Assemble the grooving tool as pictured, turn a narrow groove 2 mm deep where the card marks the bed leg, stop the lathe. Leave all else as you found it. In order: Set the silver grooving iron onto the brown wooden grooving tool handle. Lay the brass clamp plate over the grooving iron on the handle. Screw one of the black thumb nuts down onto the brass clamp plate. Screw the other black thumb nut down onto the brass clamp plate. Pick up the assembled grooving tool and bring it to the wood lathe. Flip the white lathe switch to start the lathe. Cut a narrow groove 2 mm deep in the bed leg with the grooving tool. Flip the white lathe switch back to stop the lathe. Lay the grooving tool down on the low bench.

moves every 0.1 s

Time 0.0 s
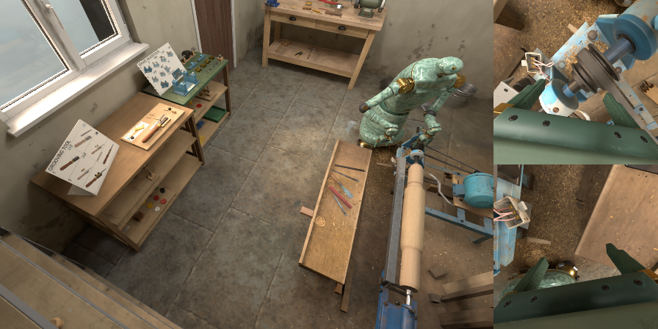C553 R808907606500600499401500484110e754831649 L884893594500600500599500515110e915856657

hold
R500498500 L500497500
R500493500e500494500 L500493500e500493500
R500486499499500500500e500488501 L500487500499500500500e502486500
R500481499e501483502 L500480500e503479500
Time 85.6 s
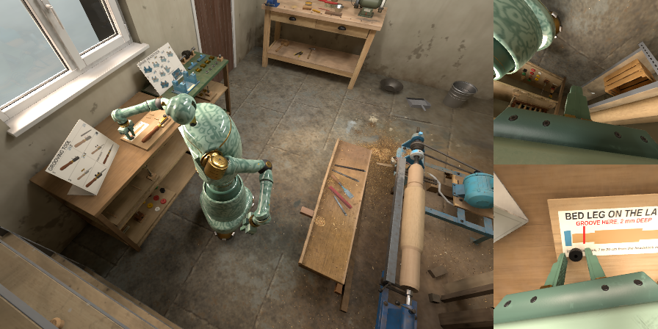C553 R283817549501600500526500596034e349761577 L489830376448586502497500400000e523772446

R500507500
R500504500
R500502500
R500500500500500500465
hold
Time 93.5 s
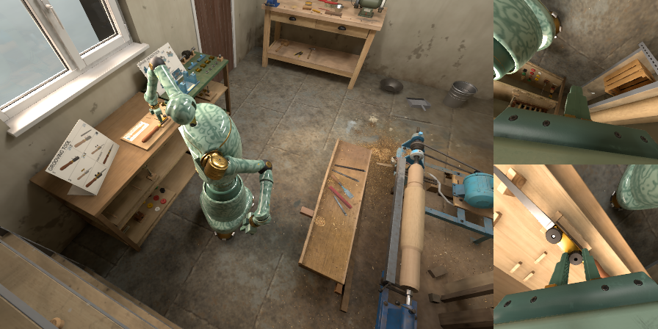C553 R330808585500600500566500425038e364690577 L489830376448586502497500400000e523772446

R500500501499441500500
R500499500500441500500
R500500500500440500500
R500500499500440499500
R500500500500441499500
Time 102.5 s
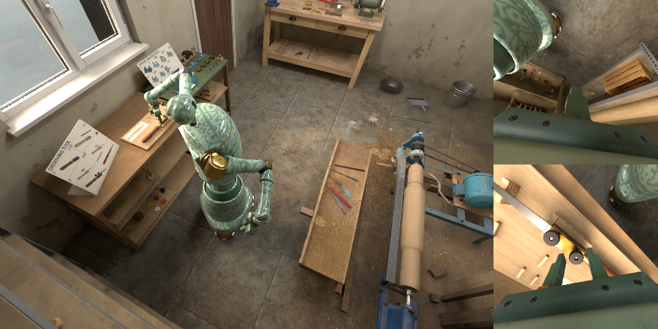C553 R330808585500600500547500412025e394723602 L489830376448586502497500400000e523772446

R500500500500547500475
R500500500500558500500
R500500500500560500500e496492498
R500500500501560500500
R500500500501560500500
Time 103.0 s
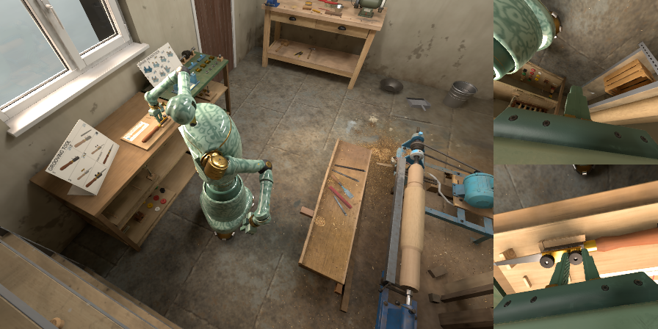C553 R330808585500600500452500413023e391718601 L489830376448585502497500400000e523772446

R500500500500560500500e495491497
R500500500500560500500
R500500500501560500500
R500500500501560500500e495491496
R500500500501560500500
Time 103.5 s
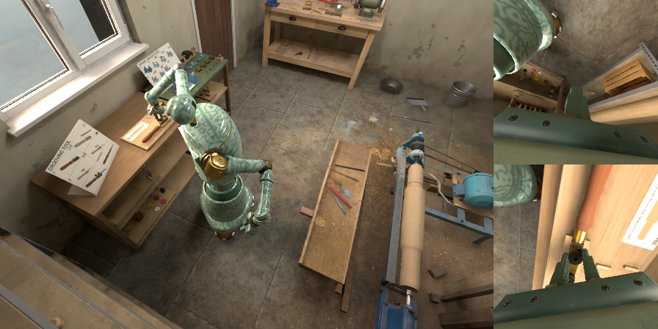C553 R330808585500600500400500505023e388712599 L489830376448586502497500400000e523772446

R500500500501559500500
R500500500501559500500
R500500500500560500500e494491496
R500500501500560500500
R500500501501560500500
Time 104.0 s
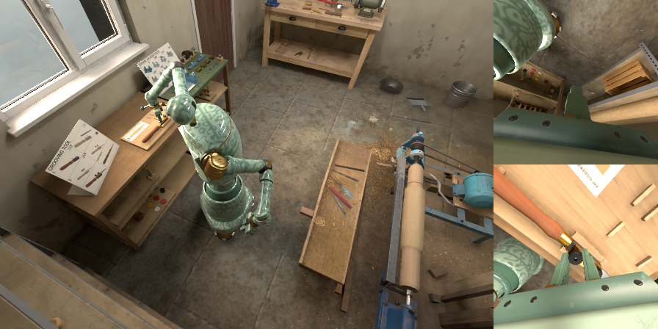C553 R330808585500600500459500591023e385707597 L489830376448585502497500400000e523772446

R500500501501560500500
R500500501501560500500e492489493
R500500501501560500500
R500500501501560500500
R500500501501560500500
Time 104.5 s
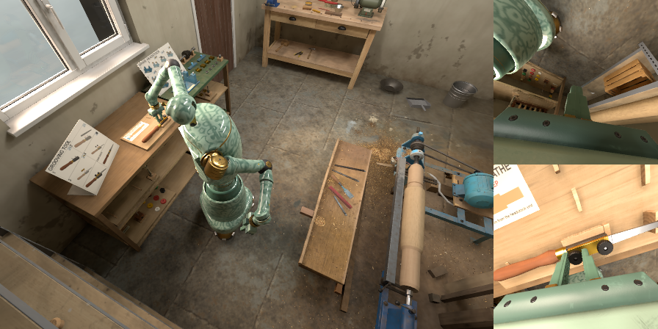C553 R330808585500600499564501577023e379700592 L489830376448585502497500400000e523772446

R500500501501559500500
R500500501501559499500
R501500501501560499500
R501500501501560500500
R501499501501560499500
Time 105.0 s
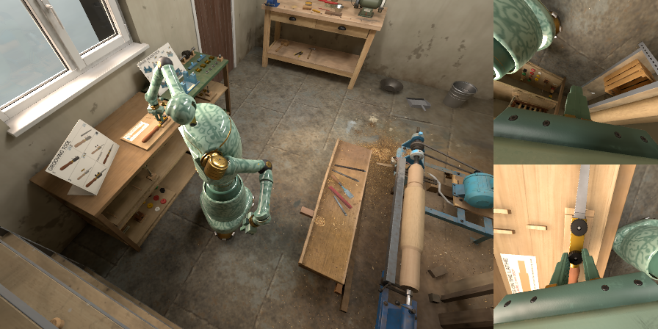C553 R330808585499600499597501477023e371693584 L489830376448586502497500400000e523772446

R501499501501559499500
R501499501501555499500
R501499501501535500500
hold
hold
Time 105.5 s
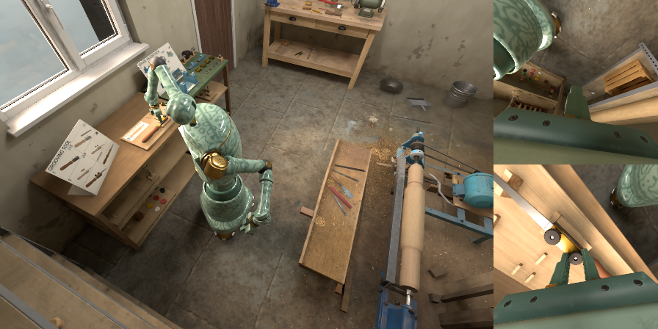C553 R330808585499600500555500417023e364690577 L489830376448586502497500400000e523772446

R501499501500500499500
hold
hold
R501499501500475500518
R501499501500450500500
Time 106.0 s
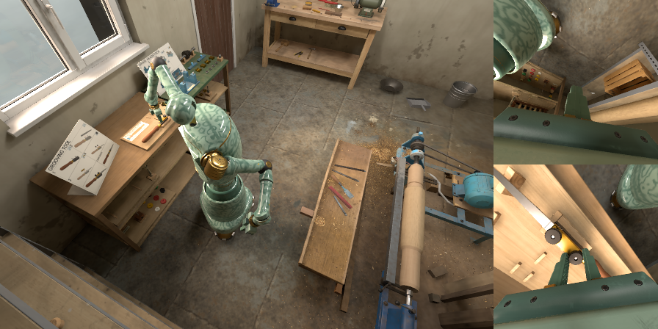C553 R330808585500600500565500424040e365690579 L489830376448586502497500400000e523772446

R501499500500440500500
R500500500500439499500
R500500500500440499500
R500500500499441500500
R500500499499441500500
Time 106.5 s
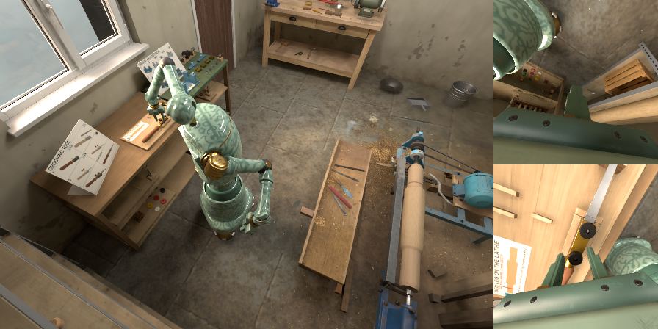C553 R330808585500600500597500525041e375696588 L489830376448586502497500400000e523772446

R500500500500441500500
R500500500500441500500e514515513
R500499500499440499500
R500499500499441499500
R500500500500441500500
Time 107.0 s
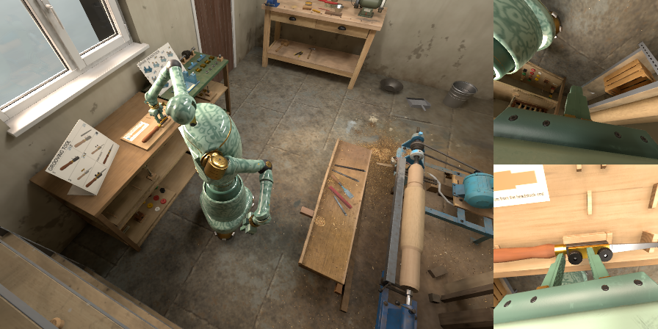C553 R330808585500600500521500598041e382704595 L489830376448586502497500400000e523772446

R500500500500441500500
R500500500500440500500e510513508
R500500500499441500500
R500500499499440500500
R500500500500440500500
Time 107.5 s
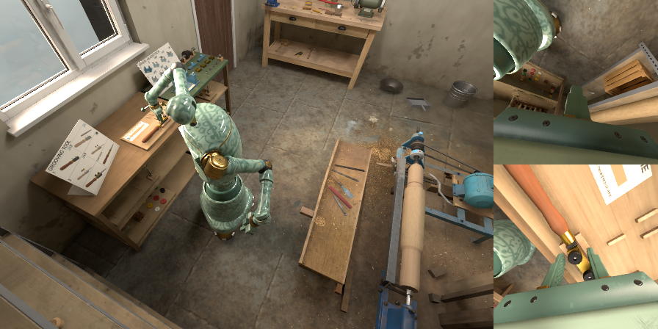C553 R330808585500600500422500563041e387710598 L489830376448586502497500400000e523772446

R500499500500440500500e507511505
R500499500500441500500
R500500500500441500500
R500500500499440499500e506511504
R500499500499440499500
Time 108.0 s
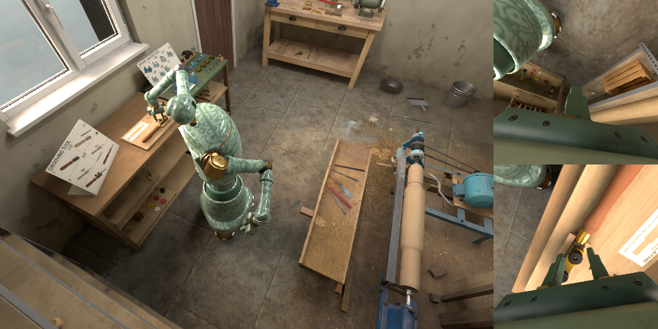C553 R330808585500600500409500458041e390715600 L489830376448586502497500400000e523772446

R500500500499441500500
R501500500500441500500e506510503
R500500500500440500500
R500499500499440500500
R500499500499440500500e506510503
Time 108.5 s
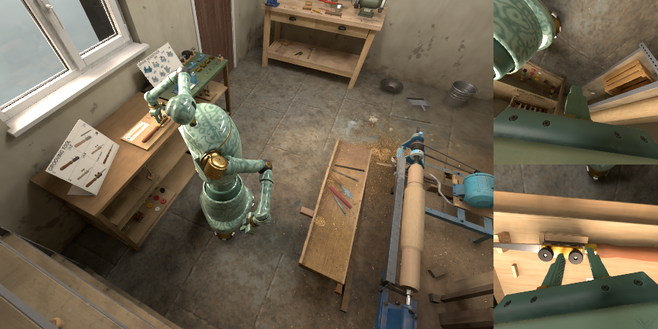C553 R330808585500600500497500400041e392720602 L489830376448586502497500400000e523772446

R500499500499445500500
R500500500500465500500
R500500500500491500460
R500500500500523500460
R501500501500547500475e499495499
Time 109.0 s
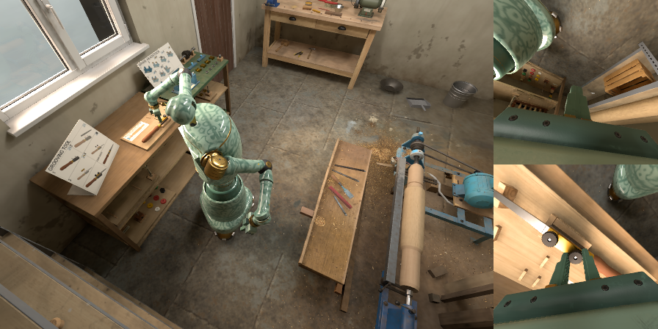C553 R330808585500600500535500406023e393722602 L489830376448586502497500400000e523772446

R501500500501558500500
R500500500501560500500
R500500500500560500500
R500500500501559500500e496492498
R500500500501560500500
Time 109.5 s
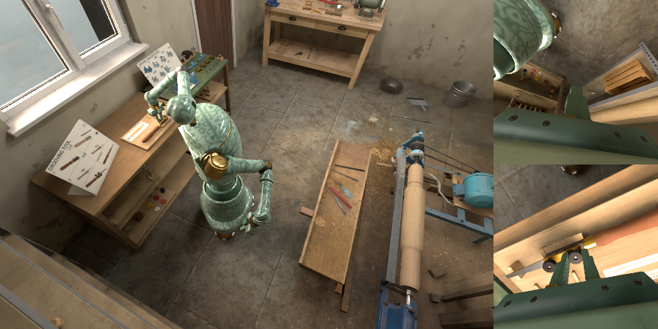C553 R330808585500600500433500425023e391717601 L489830376448586502497500400000e523772446

R500500500501560500500
R500500500501559500500
R500500500501560500500e495491496
R500500500501560500500
R500500500500560500500
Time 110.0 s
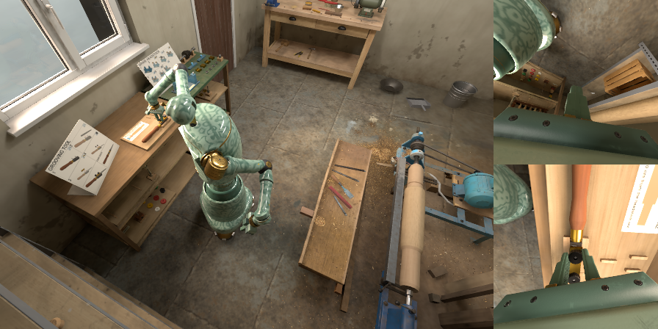C553 R330808585500600500403500526023e388712599 L489830376448586502497500400000e523772446

R500500500500560500500e493491496
R500500500501560500500
R499500500501559500500
R499500500501560500500
R499500500501560500500e492491494
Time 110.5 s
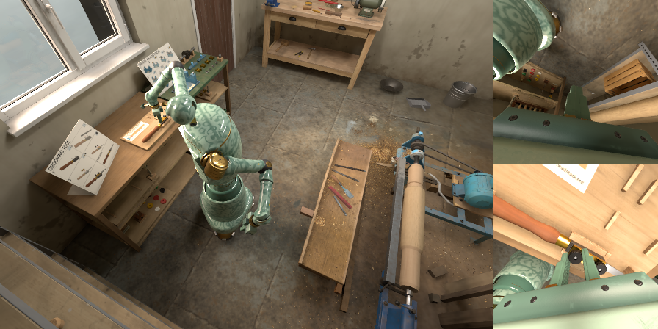C553 R331808585500600500481500598023e384706596 L489830376448585502497500400000e523772446

R499500501501560500500
R499500501501560500500
R500500501501559500500
R500500501501560500500
R500500501501560500500
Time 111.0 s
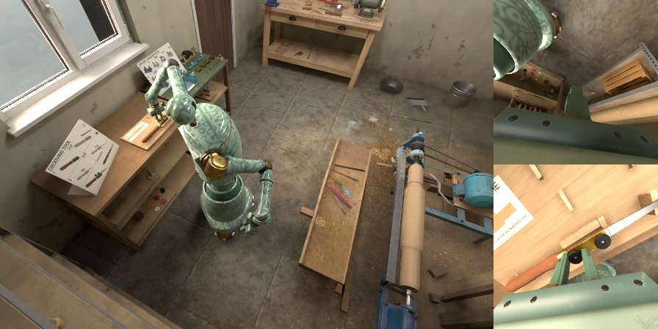C553 R330808585500600499579500561023e378700591 L489830376448586502497500400000e523772446

R500500502501559500500e487488488
R500500502502559500500
R500500502502560499500
R501500502501560499500
R501500502501560500500
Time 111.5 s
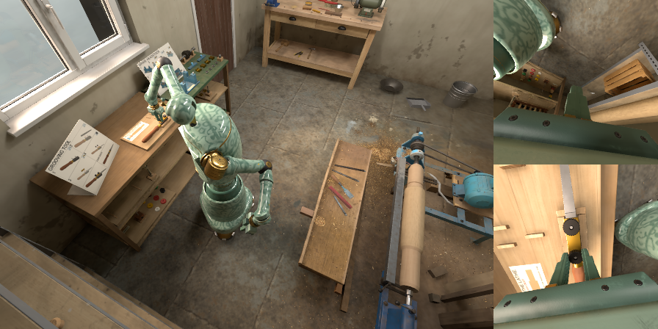C553 R330808585500600499590500457023e370693583 L489830376448586502497500400000e523772446

R501500502501556500500
R501500502501535499500
hold
hold
hold
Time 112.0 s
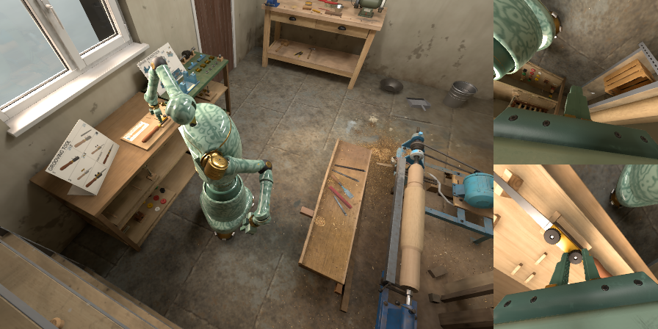C553 R330808585500600500555500417023e365690579 L489830376448586502497500400000e523772446

R501499501500476500518
R501499501500452500500
R501499501500442499500
R501500501500443499500
R500500500500443500500
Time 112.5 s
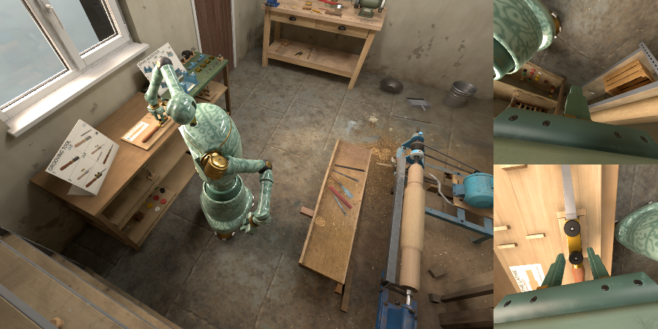C553 R330808585500600500598500478041e372694585 L489830376448586502497500400000e523772446

R500500500499443500500
R501500500499443500500
R500500500500443500500
R500500499500442500500
R500499500500442499500
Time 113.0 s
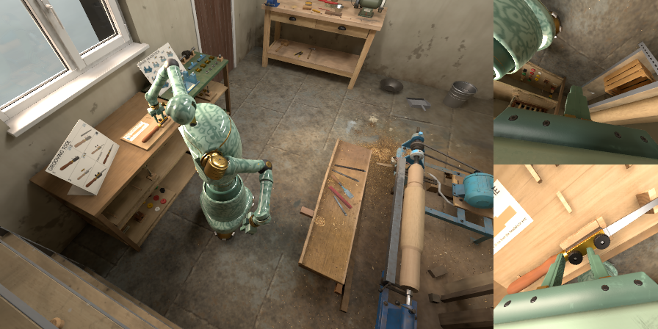C553 R330808585500600500566500575041e380701592 L489830376448586502497500400000e523772446

R500499500500443499500e513514511
R500500500499443500500
R500500500499443500500
R500500500500443500500
R500500499500443500500
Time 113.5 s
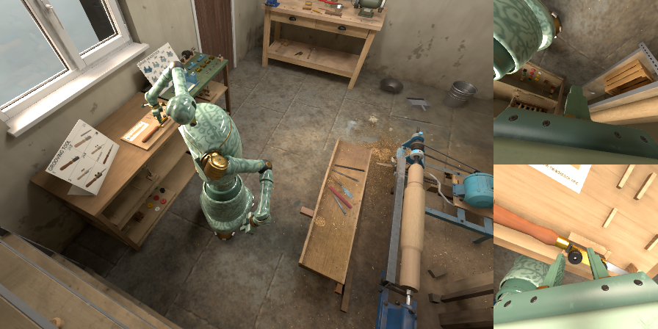C553 R330808585500600500467500594041e385707597 L489830376448586502497500400000e523772446

R500500500500443500500
R500500500500443500500e508512506
R500500500499442499500
R500499500499443499500
R500499500500443500500
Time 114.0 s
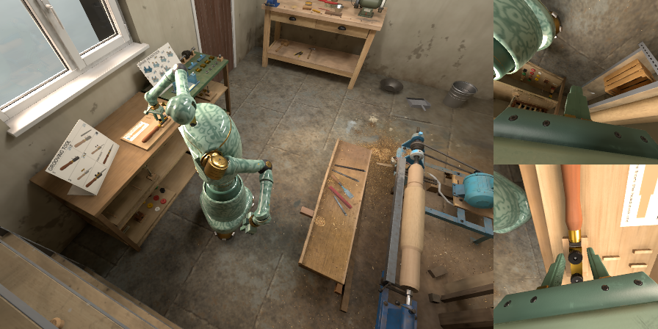C553 R330808585501600500401501517041e388713599 L489830376448586502497500400000e523772446

R500499500500443501500e507510504
R501500500500442500500
R500500500499443500500
R500500500499446500500e505510503
R500500500500467500500
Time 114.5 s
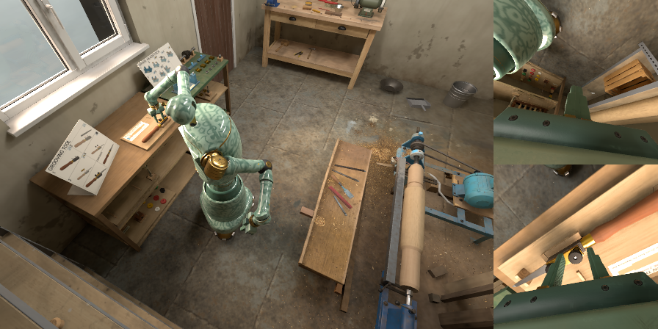C553 R330808585500600500436500423041e391718601 L489830376448586502497500400000e523772446

R500499500500491500460
R500499500500522500460
R500500500501545500476
R500500500501556500500e495491497
R500500500501557500500
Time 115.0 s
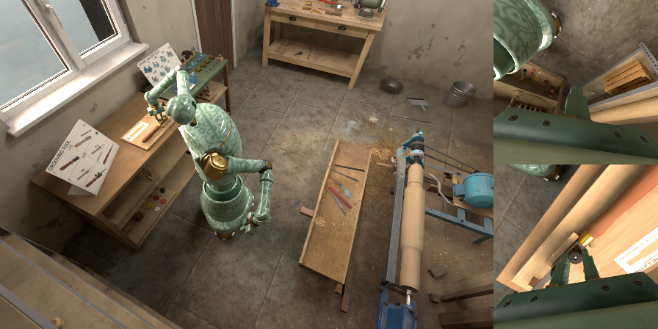C553 R330808585500600500409500458023e390715600 L489830376448586502497500400000e523772446

R500500500501557500500e496492497
R500500500501558500500
R500500500500558500500
R500500500500557500500
R500500500501557500500e494492496
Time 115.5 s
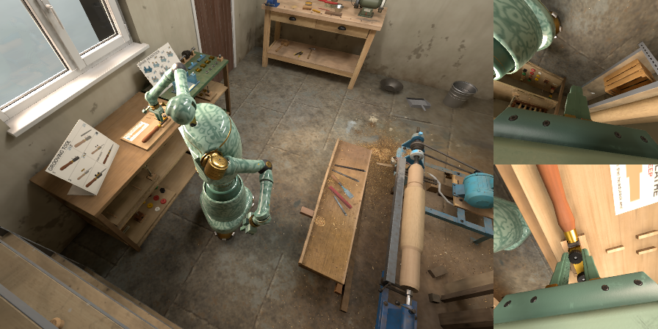C553 R330808585500600500419500559023e387710598 L489830376448586502497500400000e523772446

R500500500501557500500
R500500500501558500500
R500500500500558500500
R500500501501558500500e492490494
R500500501501557500500
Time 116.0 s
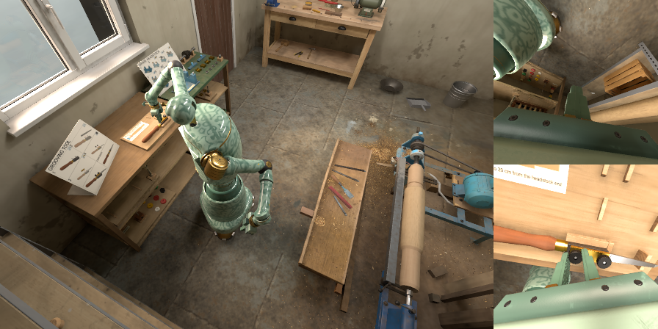C553 R330808585500600500512500599023e383705595 L489830376448586502497500400000e523772446

R500500501501557500500
R500500501501557500500
R500500501501558500500
R500500501501558500500e488489490
R500500502501558500500
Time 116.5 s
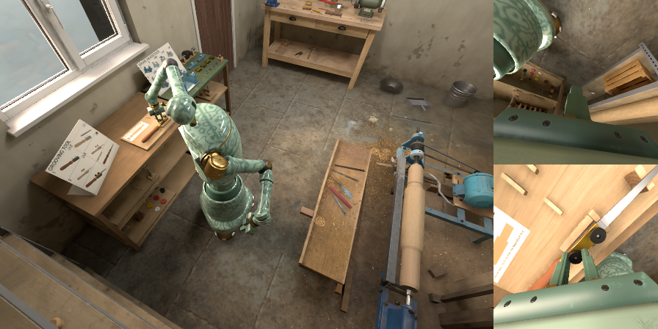C553 R330808585500600499593500538023e377698590 L489830376448586502497500400000e523772446

R500500501501558500500
R501500500501559500500
R501499500501558500500
R500499500500558500500
R500499500500554500500
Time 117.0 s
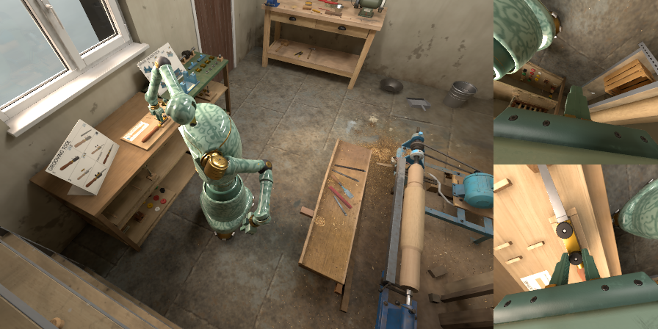C553 R330808585500600500578500437023e369692582 L489830376448586502497500400000e523772446

R500499500500534500500
R500499501500514500500
hold
hold
R500499501500500500518
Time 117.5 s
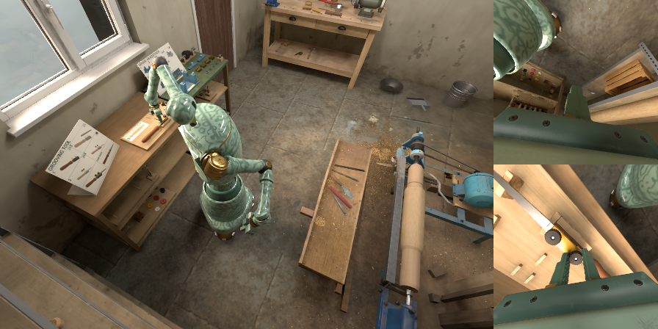C553 R330808585500600500556500417023e366691579 L489830376448586502497500400000e523772446

hold
R500500500
hold
R500500500500497500500
R501500500500491500500
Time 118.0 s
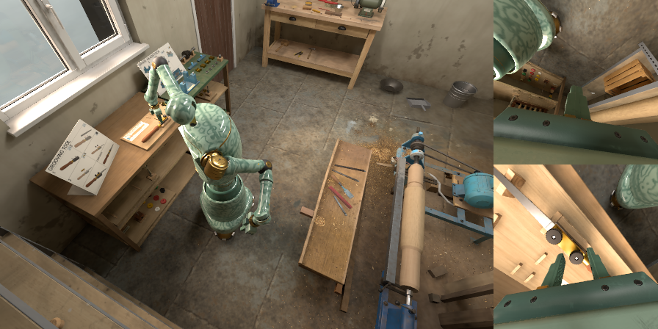C553 R330808585500600500558500419041e366691580 L489830376448586502497500400000e523772446

R501500500500482500500
R500499500500472500500
R500501500500469500500
R501504499500473500500
R501509499500482500500
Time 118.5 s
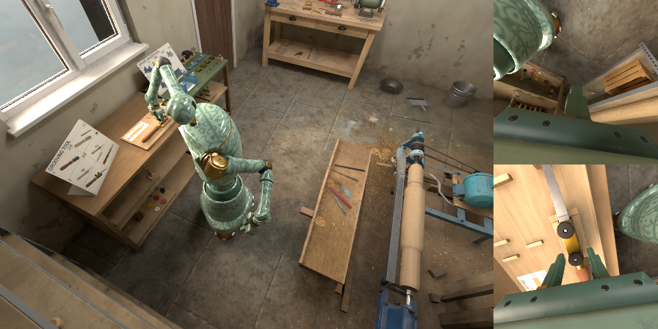C553 R331809585500600500589500454041e370693583 L489830376448586502497500400000e523772446

R500513499500492500500
R500514500
R500511500500500500500
R500506500
hold
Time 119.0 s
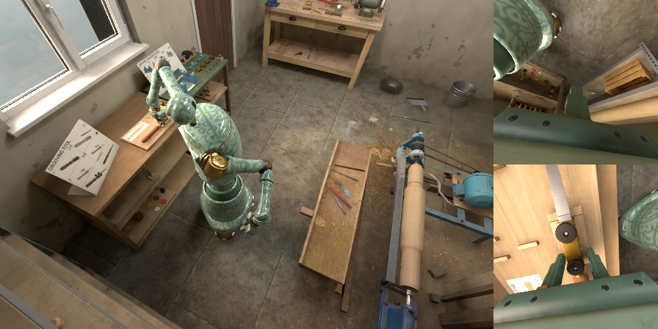C553 R330815585500600500590500457041e367698585 L489830376448586502497500400000e523772446

R500500500500500500460
R500500500500500500460
R500500500500500500467
hold
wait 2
R501496499
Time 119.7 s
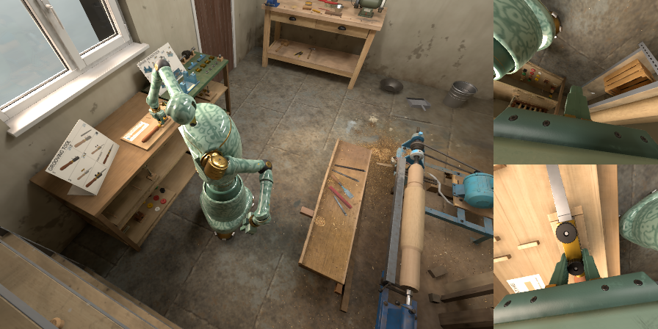C553 R330815585500600500590500457024e367698585 L489830376448586502497500400000e523772446

R501492499
R500483499500499500500
R500475498500497501500
R501472493499489501500
R501469488499481500500
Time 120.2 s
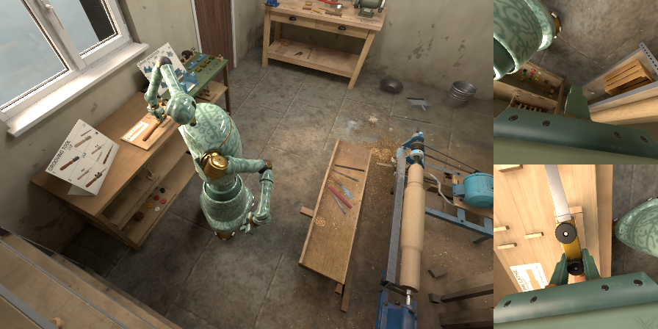C553 R331805583500600500595500468024e371692583 L489830376448586502497500400000e523772446

R500468483499472500500
R501469479499466500500
R501470478499463499500
R499471479500463496500
R498471481502464492500
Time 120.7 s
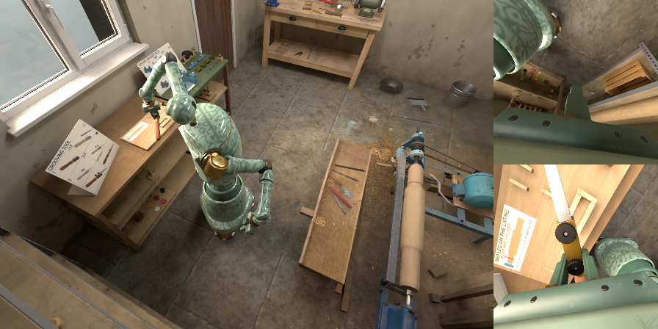C553 R331790573504600503594495532024e380686583 L489830376448586502497500400000e523772446

R497472483505465489500e492499495
R496473486508467486500
R494473489512468485500
R492474491515469485500e471497481
R489474492518470486500e471500482
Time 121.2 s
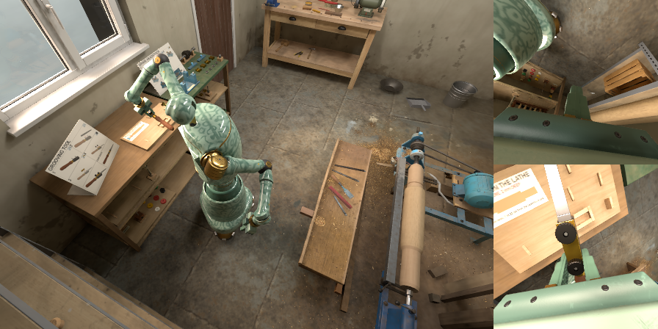C553 R328777567520592533554462575024e371684576 L489830376448586502497500400000e523772446

R486474494520471487500e472501481
R484473495521471489500e475501480
R481473496521471492500e479499480
R478472497522470495500e483499483
R475472497523470498500e486501486
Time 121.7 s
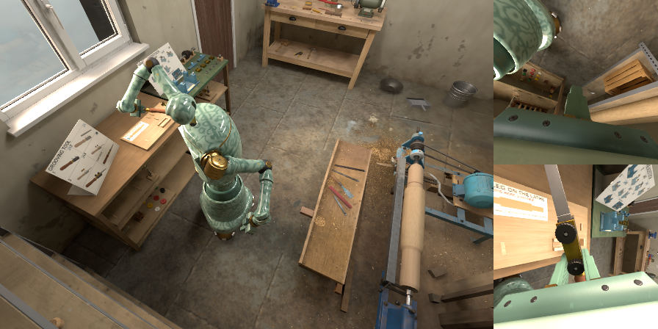C553 R318763564502567574504426567024e359684567 L489830376448586502497500400000e523772446

R473472496524470501500e488503489
R470471496524471503500e492500491
R469471496523471506500
R468471495522471508500
R468470494521471510500e502506510
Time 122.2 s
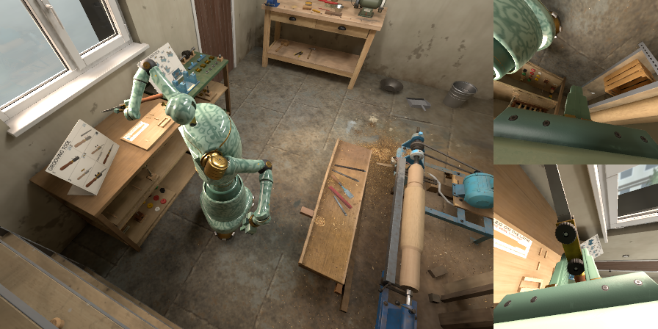C553 R301749562451530582487404526024e355685564 L489830376448586502497500400000e523772446

R468471493519472512500
R471473493517474513500
R479479494513480510500
R488486496509488507500
R495492499505495504500
